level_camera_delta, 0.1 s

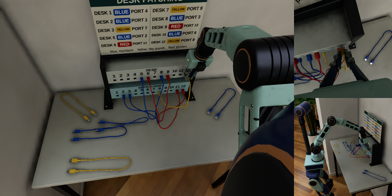R 222 603 653, -4 95 31, 99 0 14, 13. Base. Camera 820, 1 77 64, 100 -2 0

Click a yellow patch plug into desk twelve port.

R499500507501500500494
